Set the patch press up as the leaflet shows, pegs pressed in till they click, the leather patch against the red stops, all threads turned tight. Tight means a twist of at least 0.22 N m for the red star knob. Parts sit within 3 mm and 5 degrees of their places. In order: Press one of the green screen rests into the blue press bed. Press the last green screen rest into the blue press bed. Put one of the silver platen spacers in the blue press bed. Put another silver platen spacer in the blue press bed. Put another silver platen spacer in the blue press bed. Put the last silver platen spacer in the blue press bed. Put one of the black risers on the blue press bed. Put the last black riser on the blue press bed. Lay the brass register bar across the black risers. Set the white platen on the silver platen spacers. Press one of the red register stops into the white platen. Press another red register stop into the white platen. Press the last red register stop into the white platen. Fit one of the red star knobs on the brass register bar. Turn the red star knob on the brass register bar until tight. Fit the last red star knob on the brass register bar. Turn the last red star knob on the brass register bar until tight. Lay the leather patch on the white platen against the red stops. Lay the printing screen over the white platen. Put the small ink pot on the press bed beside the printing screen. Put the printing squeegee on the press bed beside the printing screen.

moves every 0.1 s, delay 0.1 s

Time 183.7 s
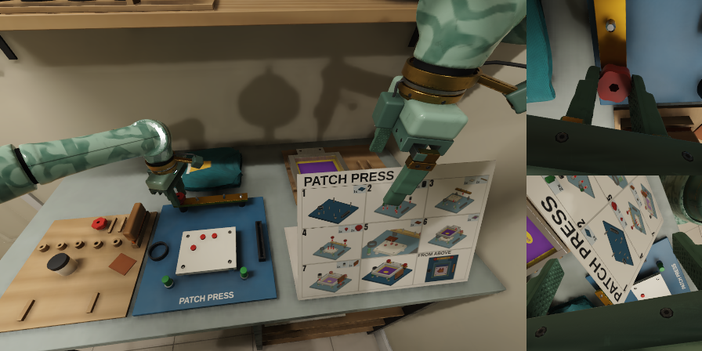C546 R544559309500600500480500402110e608509276 L436620346502600500464501407030e389552290

L499499500499553502500
L499499500499553502500e502502500
L499499500499553501500
L499499500500553501500
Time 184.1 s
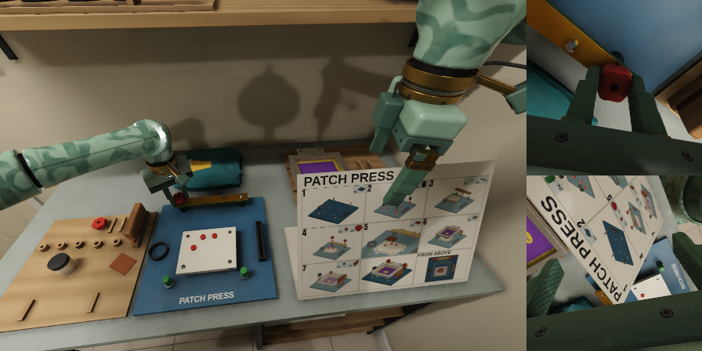C546 R544559309500600500480500402110e608509276 L436621346502600500408501461030e389555290

L499499500500553502500
L499499500500553502500
L499498500500553501500
L499498500500553501500
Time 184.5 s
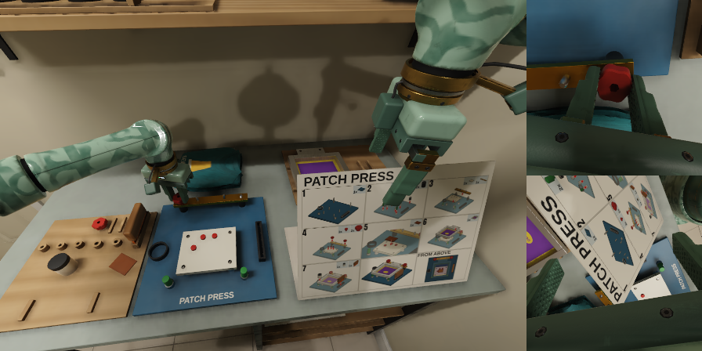C546 R544559309500600500480500402110e608509276 L436621345502600500408502538030e389558289

L499498500500553501500
L500498500500547501500
L500498500500536501500
L500498500500523501516
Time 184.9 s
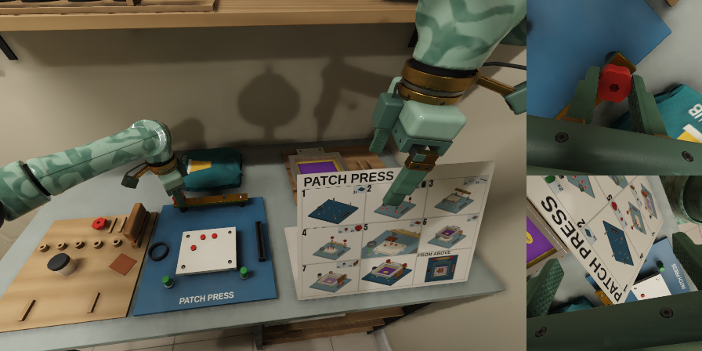C546 R544559309500600500480500402110e608509276 L436621346502600500452501588030e390560289

L500498500500511501500
hold
L500500499
L500500499500491501500
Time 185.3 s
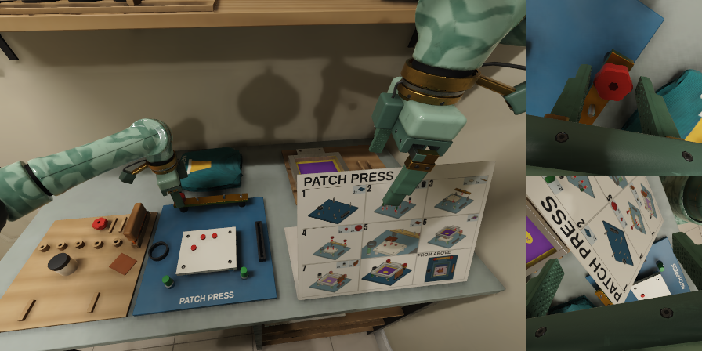C546 R544559309500600500480500402110e608509276 L435621346501600500461501592046e390560289

L500500499500476500500
L500500499501463500500e499493502
L500500500501454500500
L500499500501449500500
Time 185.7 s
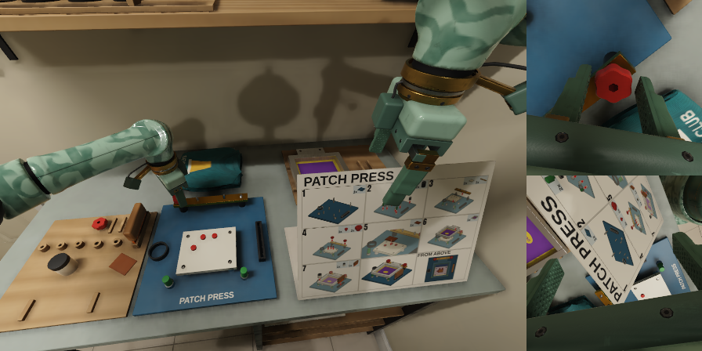C546 R544559309500600500480500402110e608509276 L435621346500600500421500562046e390558289

L500499499500447500500
L500499499500447500500
L500500499501447500500
L500499500501447500500
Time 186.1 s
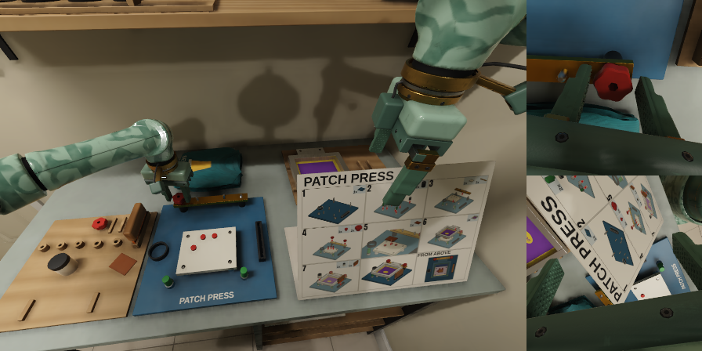C546 R544559309500600500480500402110e608509276 L435621346500600500401500487046e389556290

L500499500501447500500e500491503
L500499500500447500500
L500499500500447500500
L500499499501448500500
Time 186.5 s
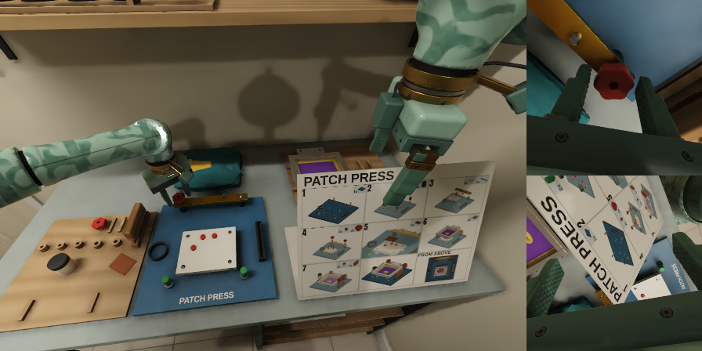C546 R544559309500600500480500402110e608509276 L435620346500600499440500420046e389552291

L500500499501448500500
L500500499501447500500
L500499500500447500500e501491502
L500499500500447500500
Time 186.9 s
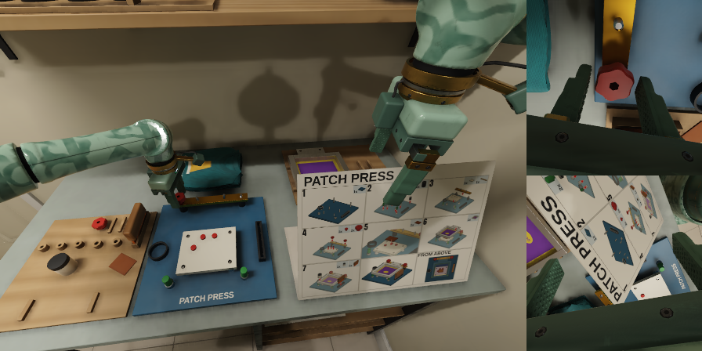C546 R544559309500600500480500402110e608509276 L435621346500600500514500401046e389550291

L500499500501447500500
L501500499501448500500
L501499499501448499500
L500499499500447499500e501490502
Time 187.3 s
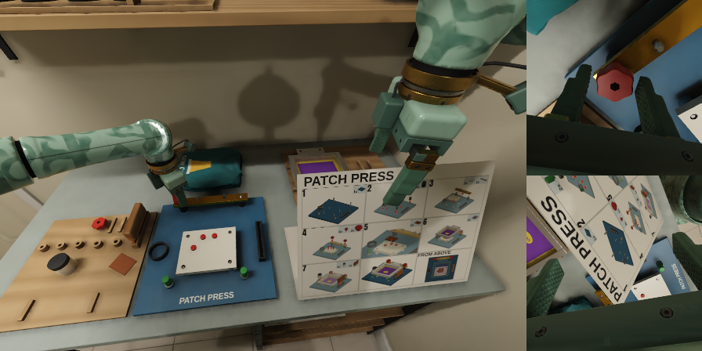C546 R544559309500600500480500402110e608509276 L436621346500600500581500441046e390547292

L500499500500447500500
L500499500500447500500
L500500499501447500500
L500500500501447500500
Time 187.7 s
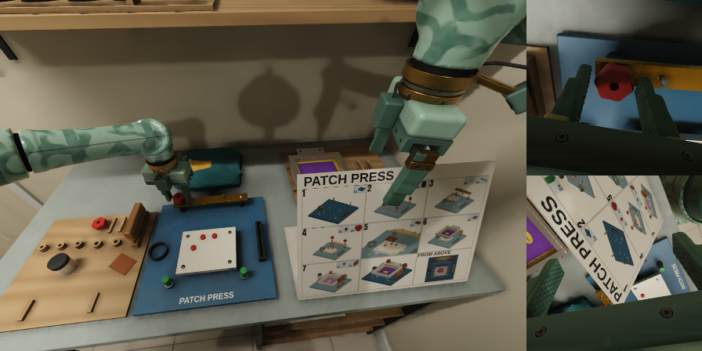C546 R544559309500600500480500402110e608509276 L435621346500600500599500516046e390543293

L500499500500448500500
L500499499500453500500
L500499499501463500500
L500499499501477500500e501493501
